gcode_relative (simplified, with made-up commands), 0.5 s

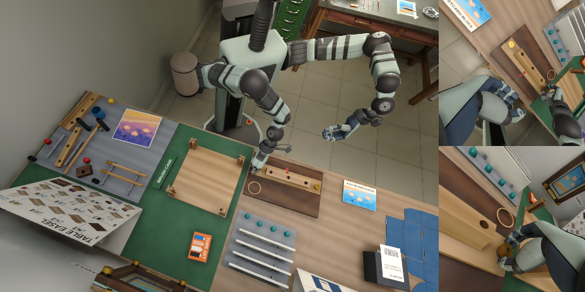R 464 -112 46, 0 0 -100, 58 -81 0, 23, tips 11 20 104, 19 56 105, 5 55 105, -8 34 51. L 474 141 244, -32 -91 -27, -39 -14 91, 20, tips 12 -23 105, 18 -55 105, 3 -55 105, -10 -56 102. Base. Camera 687 -414 962, -38 17 -91, 34 94 3

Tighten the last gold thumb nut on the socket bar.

T1 G91 G1 X0.7 Y0.8 Z-1.7 A-0.1 B0.3 C53.7 S32.5
T1 M100 (thumb) 1.1 -0.6 0.0
T1 M100 (index) 0.2 3.6 0.1
T1 M100 (middle) 0.0 5.2 0.2
T1 M100 (ring) 0.0 0.0 3.6
T2 G91 G1 X-0.1 Y-0.3 Z0.1 A0.0 B0.0 C0.0 S19.1
